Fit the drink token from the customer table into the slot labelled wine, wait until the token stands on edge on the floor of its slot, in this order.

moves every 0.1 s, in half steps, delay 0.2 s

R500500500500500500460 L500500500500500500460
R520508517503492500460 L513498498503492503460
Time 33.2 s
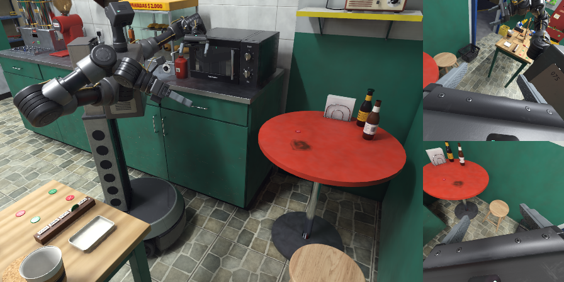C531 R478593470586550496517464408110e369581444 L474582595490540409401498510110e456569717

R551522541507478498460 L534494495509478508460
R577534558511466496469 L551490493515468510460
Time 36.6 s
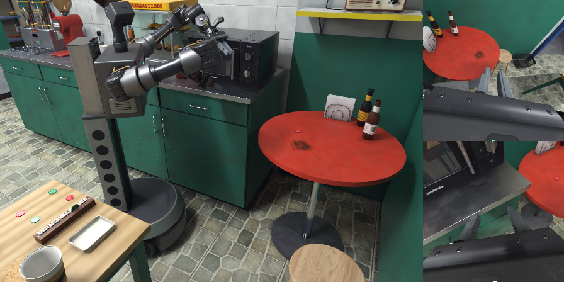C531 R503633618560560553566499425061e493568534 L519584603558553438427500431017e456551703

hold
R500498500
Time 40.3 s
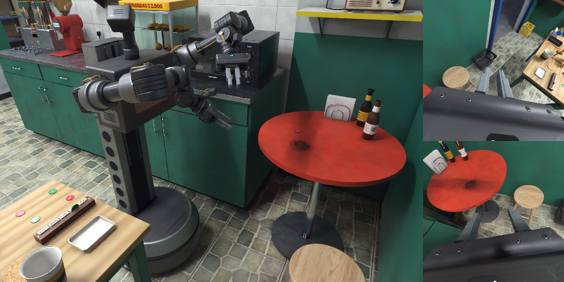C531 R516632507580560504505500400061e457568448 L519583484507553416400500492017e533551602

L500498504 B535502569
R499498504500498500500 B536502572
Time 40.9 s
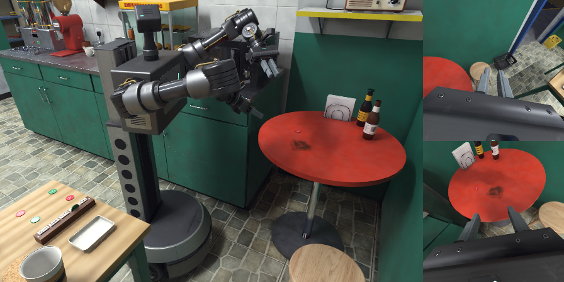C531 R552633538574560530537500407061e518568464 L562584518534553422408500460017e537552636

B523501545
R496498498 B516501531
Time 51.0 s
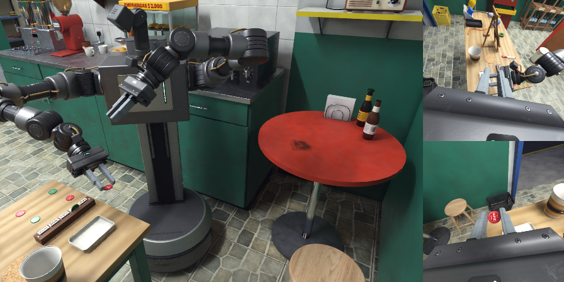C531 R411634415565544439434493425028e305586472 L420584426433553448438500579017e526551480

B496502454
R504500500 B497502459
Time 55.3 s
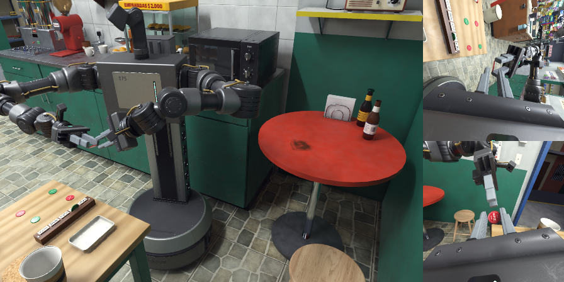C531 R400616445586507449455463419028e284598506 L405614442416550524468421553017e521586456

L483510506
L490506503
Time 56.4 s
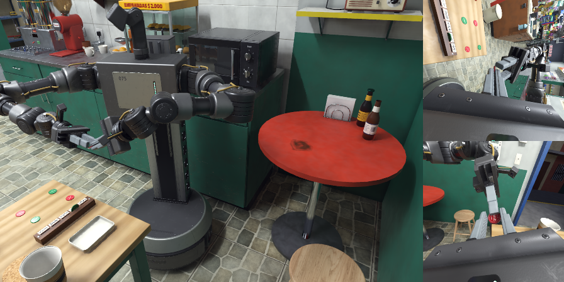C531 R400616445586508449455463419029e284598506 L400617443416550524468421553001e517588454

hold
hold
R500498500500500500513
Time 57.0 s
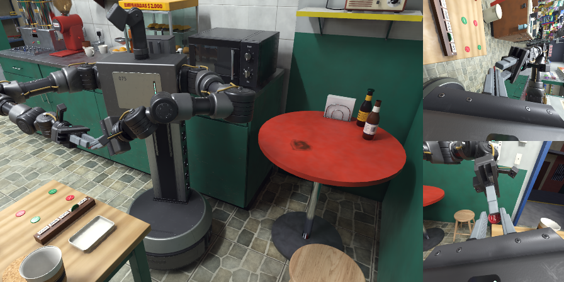C531 R400615445586508449455463419035e284598506 L401617443416550524468421553001e517588454

hold
hold
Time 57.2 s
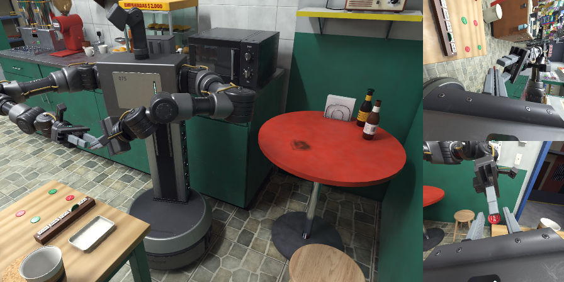C531 R400615445586508449455463419041e284598506 L401617443417550524468421553001e517588454

R480510507
R442528515
R407528522 L492508493493496495500
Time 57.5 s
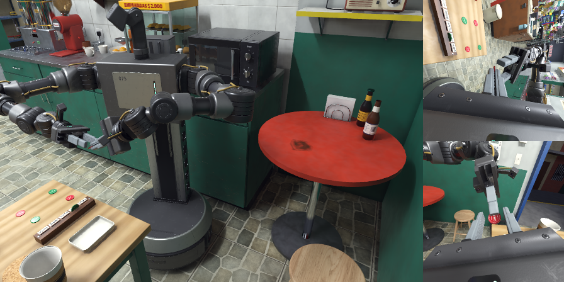C531 R399616445586508449455463419041e283599507 L401617443416550524468421553001e517588454

R392508527 L475526477483488489500
R401490525 L465538464474482483500e461472490
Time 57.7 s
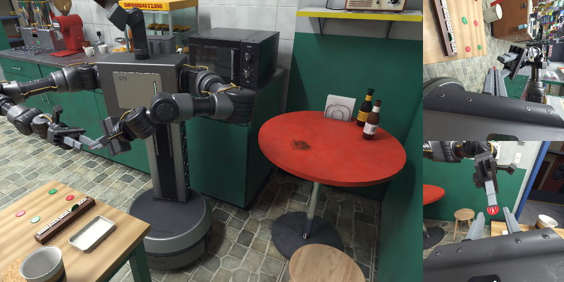C531 R390619447586508449455463419041e278601515 L400618443417551522467422553001e517587454

R423484518 L463544459472480480500
R453486509e478484543 L464544455472478480500
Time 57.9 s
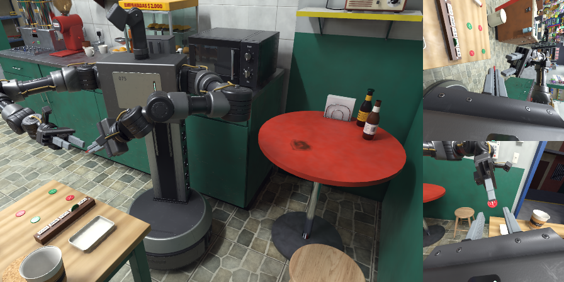C531 R380619450586507449455463419041e272600524 L397622439419557513460429558001e513585453

R477492504 L465546453471478482500
L465544453471478482500
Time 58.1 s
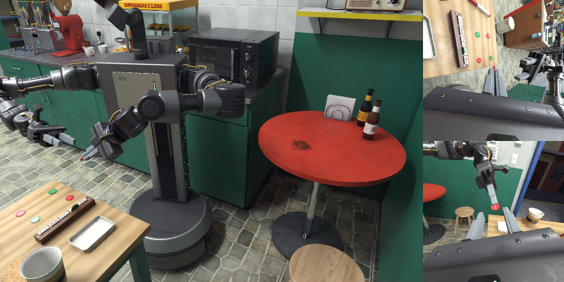C531 R374617452586507449455463419041e269599530 L393626435422563502451438561001e507582452

L464544455472478480500
L463542457472478480500
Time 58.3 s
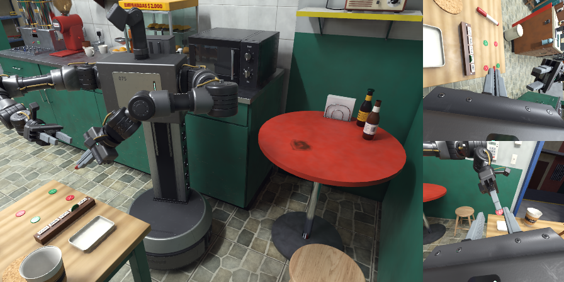C531 R373617452586508449455463419041e269598530 L390630430427567490443447563001e501581451

L463542457469478481500
L464542455469478481500
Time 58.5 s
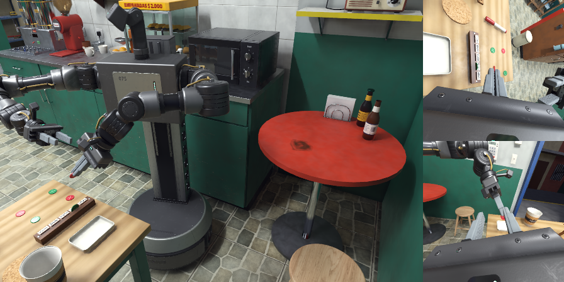C531 R373617451586508449455463419041e269598530 L386635426433571478435457563001e494580450

L466540456471478482500
L466540456471478482500
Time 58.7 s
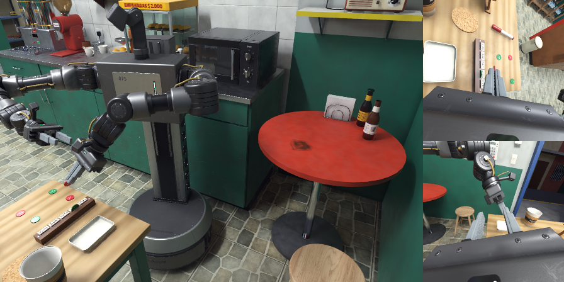C531 R373617452586508449455463419041e269598530 L382639422439572466428468562001e485579450

L466540456471478482500
L467548459472478480500
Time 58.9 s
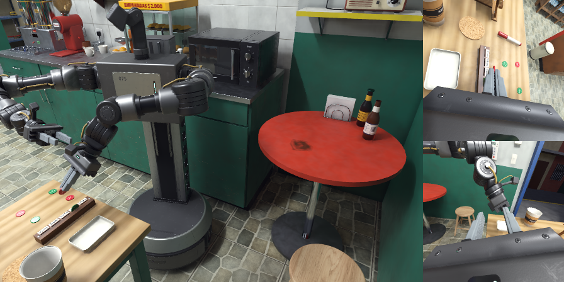C531 R373617451586508449455463419041e269598530 L379643417447572455422479559001e476579450

L470562462473480482500e396528516
L476566473479484487500e420536515
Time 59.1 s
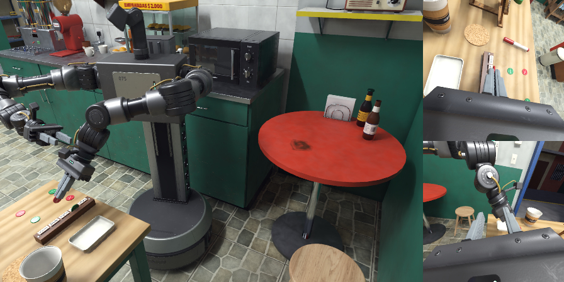C531 R373617451586508449455463419041e269598530 L376647413455570445417490555001e466580451

L488556487490492494500e456532508
L498534495
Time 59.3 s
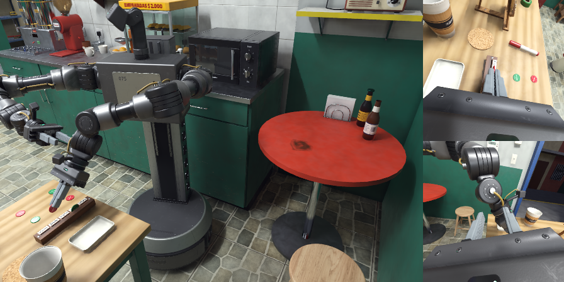C531 R373617452586507449455463419041e269598530 L373654410462568437414498550001e458584453

L503518499
hold
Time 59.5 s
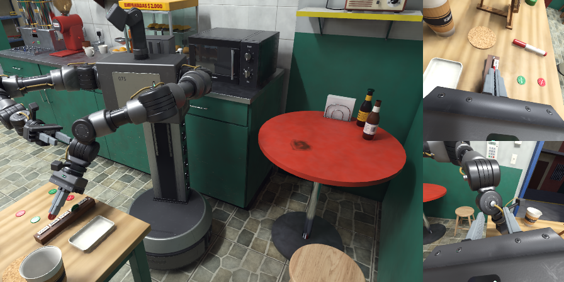C531 R373617451586507449455463419041e269598530 L372658409463567436413500549001e455586453

hold
hold
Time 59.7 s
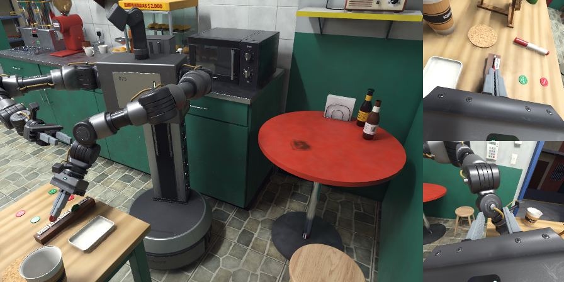C531 R373617452586508449455463419041e269598530 L372659409463567436413500549001e455587453

hold
hold
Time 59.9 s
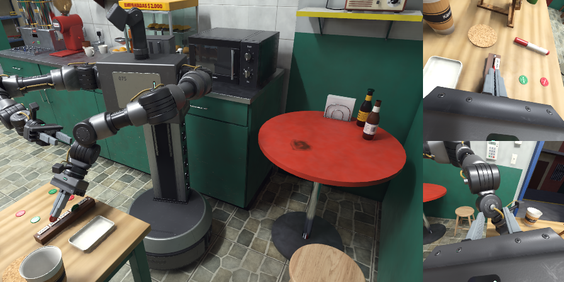C531 R373617451586508449455463419041e269598530 L372659409463567436413500549001e455587453

hold
L500504500
L499510497
L501512498
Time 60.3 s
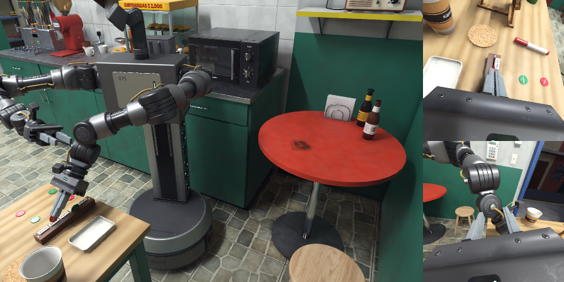C531 R373617452586508449455463419041e269598530 L372659409463567436413500549001e455587453

L501510498
L500510500
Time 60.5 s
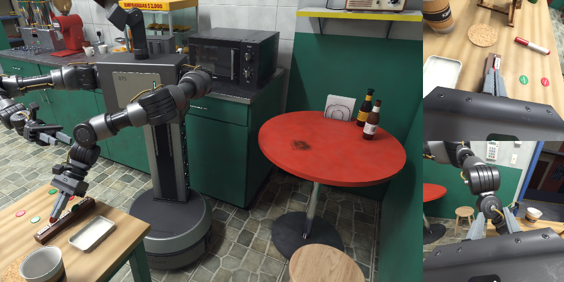C531 R373617451586508449455463419041e269598530 L372660409463567436413500549001e455588453

L499510502
L499508502
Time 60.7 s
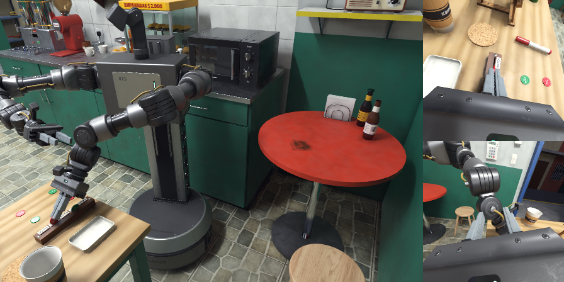C531 R373617451586508449455463419041e269598530 L372661409463567436413500549001e455589453

L502508501
hold
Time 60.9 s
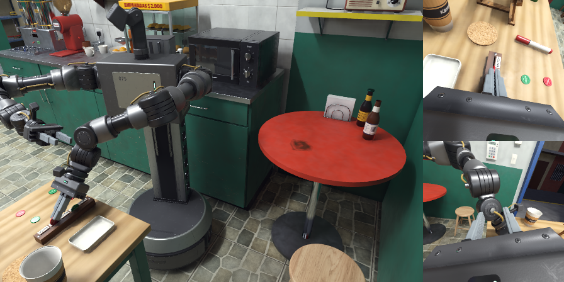C531 R373617452586507449455463419041e269598530 L372662409463567436413499549001e455589453

hold
hold
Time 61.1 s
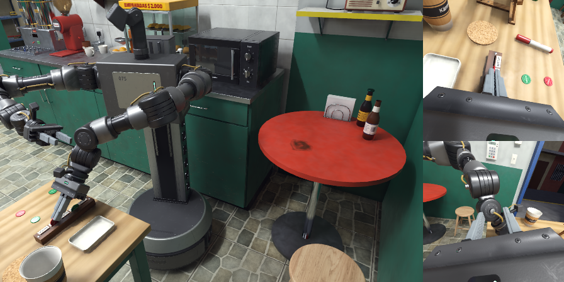C531 R373617452586508449455463419041e269598530 L372663409463567436413499549001e455590453

L501504498
L501506498
L500508500
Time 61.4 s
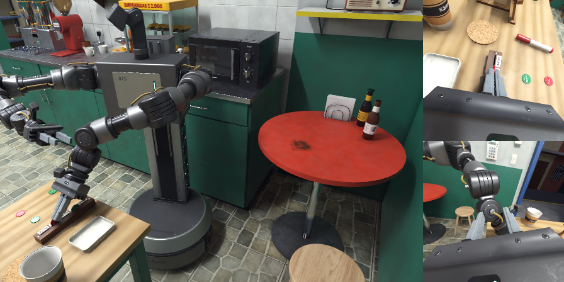C531 R373617452586507449455463419041e269598530 L372663409463567436413499549001e455590453

L500506500
hold
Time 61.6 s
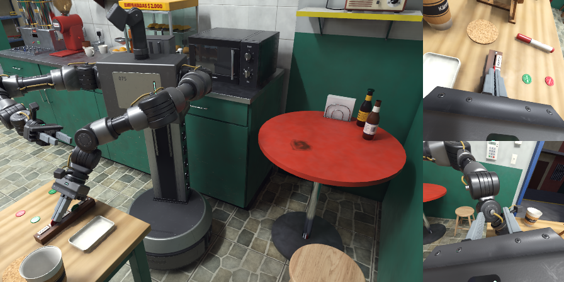C531 R373617452586508449455463419041e269598530 L372664409463567436413499549001e455590453

L502502501500498500500
hold
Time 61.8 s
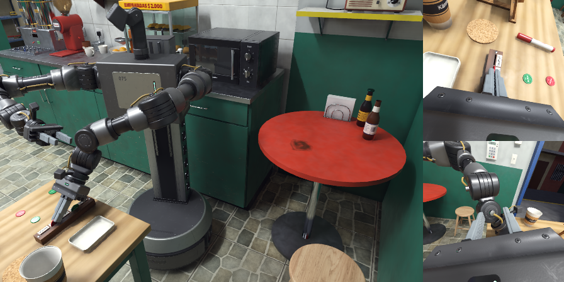C531 R373617452586508449455463419041e269598530 L372664409463567436413500549001e455591453

hold
L500500500
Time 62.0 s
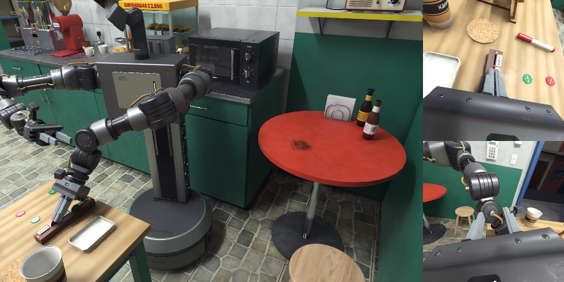C531 R373617452586507449455463419041e269598530 L372664409463567435413500549001e455591453

L500500500500500500521
hold
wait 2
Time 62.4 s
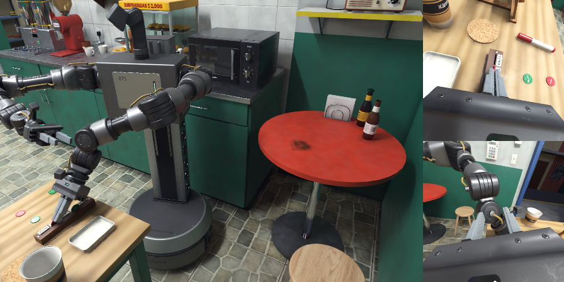C531 R373617452586508449455463419041e269598530 L372664409463567435413500549001e455591453

hold
hold
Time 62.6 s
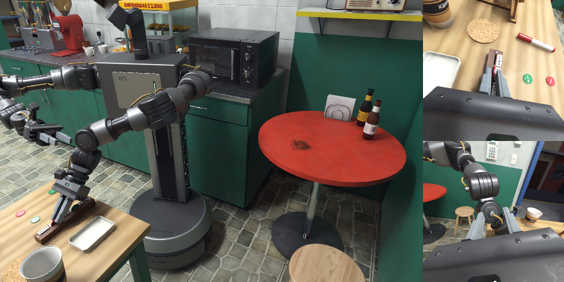C531 R373617452586508449455463419041e269598530 L372664409463567435413500549022e455591453

L506476507
L511436520
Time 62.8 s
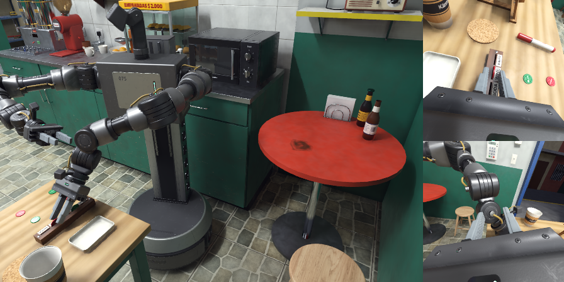C531 R373617452586508449455463419041e269598530 L372664409463567435413500549022e455591453

L519402534
L525394545
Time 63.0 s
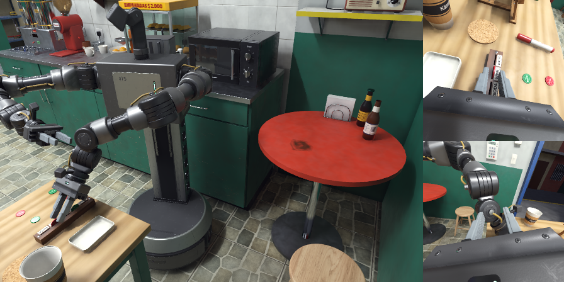C531 R373617451586508449455463419041e269598530 L373659410463567435413499549022e456587453

L522410541
L517440526e509448510
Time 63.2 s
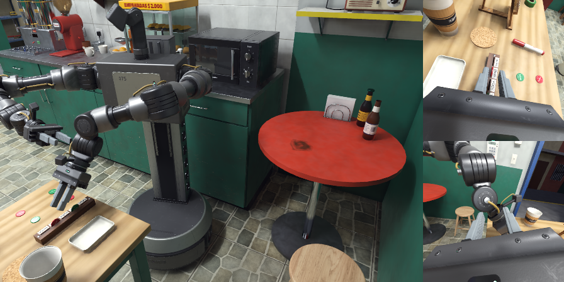C531 R373617452586507449455463419041e269598530 L376649415463567435413499549022e459580453

L509470515501500498500
hold
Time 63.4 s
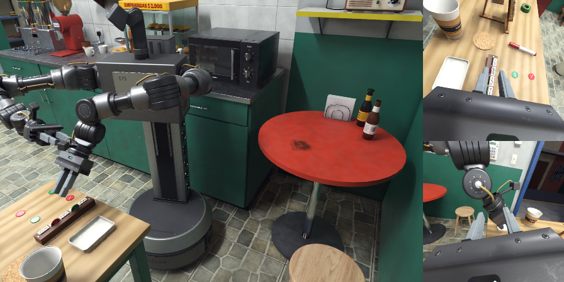C531 R373617452586507449455463419041e269598530 L377642418463567435413499549022e460574454

hold
hold
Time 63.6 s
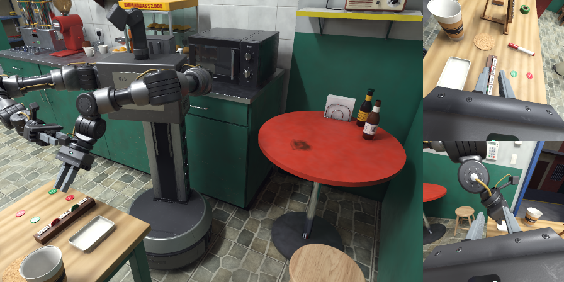C531 R373617451586507449455463419041e269598530 L378640419463567435413500549022e460573455

hold
hold
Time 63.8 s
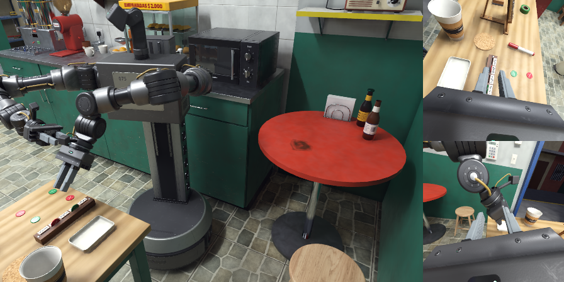C531 R373617451586508449455463419041e269598530 L378640419464567435413500549022e460573455

hold
hold
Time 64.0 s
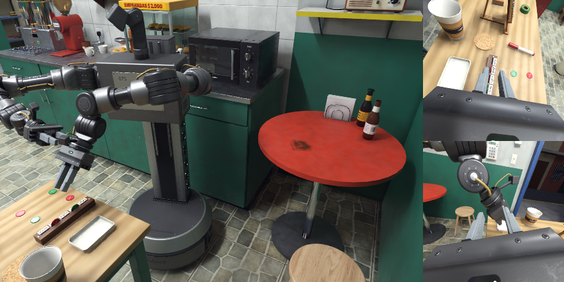C531 R373617451586508449455463419041e269598530 L378641419464567435413500549022e460573455

hold
hold
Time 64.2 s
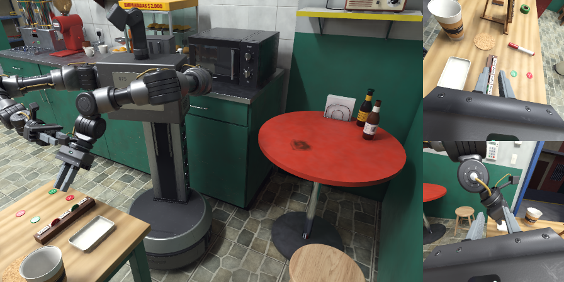C531 R373617451586508449455463419041e269598530 L378641419464567435413500549022e460573455

hold
hold
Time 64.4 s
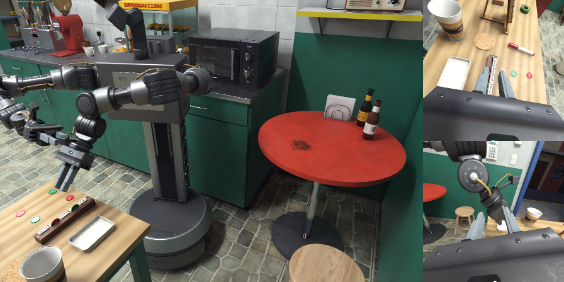C531 R373617451586508449455463419041e269598530 L378641419464567435413500549022e460573455

hold
hold
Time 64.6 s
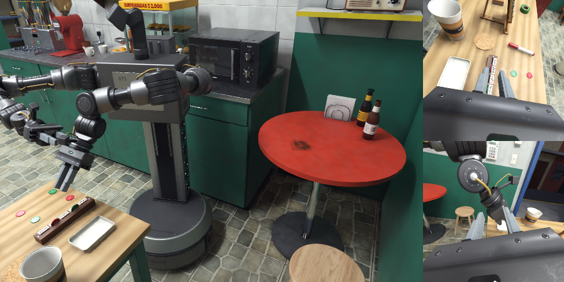C531 R373617451586508449455463419041e269598530 L378641419464567435413500549022e460573455

hold
hold
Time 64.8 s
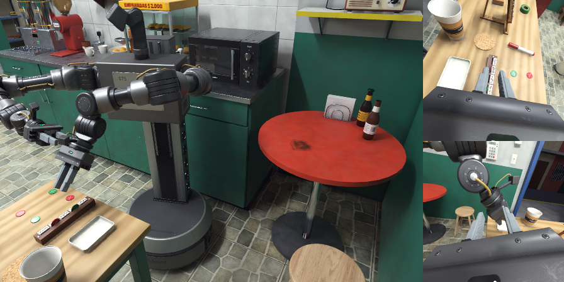C531 R373617451586508449455463419041e269598530 L378641419464567435413500549022e460573455

hold
hold
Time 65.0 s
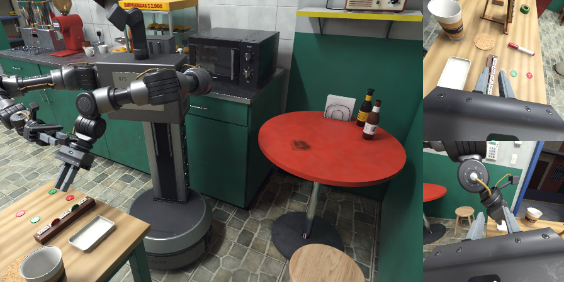C531 R373617451586508449455463419041e269598530 L378641419464567435413500549022e460573455

hold
hold
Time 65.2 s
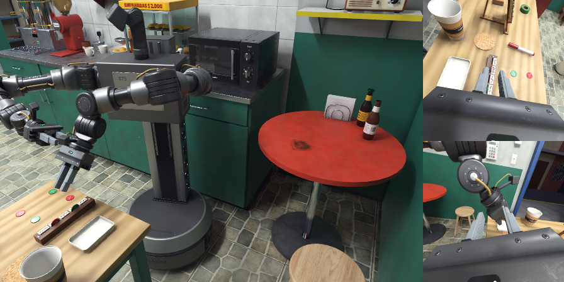C531 R373617451586508449455463419041e269598530 L378641419464567435413500549022e460573455

done
